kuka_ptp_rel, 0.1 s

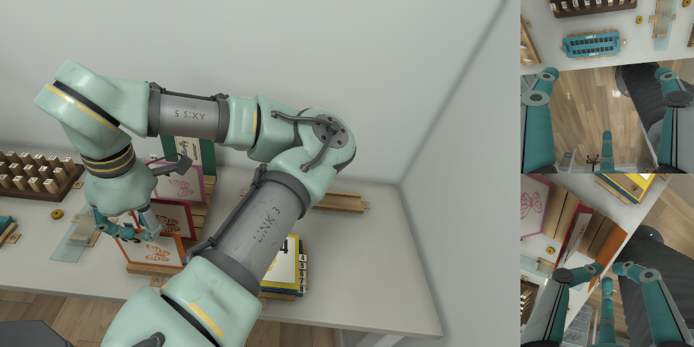R joints 91 55 -68 137 -121 132 60, 332 -237 175, 0 0 -100, -91 41 0, 18, tips 0 -17 147, 14 9 146, -15 9 147. L joints 123 31 -97 89 -107 127 -76, 484 165 328, 0 0 -100, 0 -100 0, 142, tips 0 82 147, 71 -41 147, -71 -41 147. Torso joints 295. Base. Camera 13 -316 595, 65 -26 -71, -32 -94 5

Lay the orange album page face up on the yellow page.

R: PTP_REL {A1 -0.65, A2 0.12, A3 -0.14, A4 0.42, A5 -0.39, A6 -0.44, A7 0.40}
R: GRIP(18.0)
